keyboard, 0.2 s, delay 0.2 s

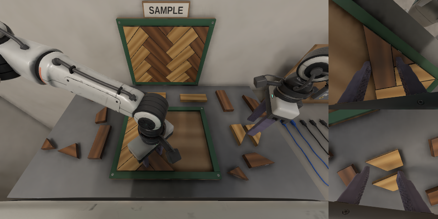R 344 402 239, 0 100 0, 43 0 90, 59. L -43 453 134, -6 100 -6, -70 -9 -70, 54. Base. Head 0 52. Camera 499, 0 78 62, 100 0 0

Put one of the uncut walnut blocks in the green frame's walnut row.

R> a2 f8 w49 e17 L> a43 r4 w15 i1 e9 l1 z5
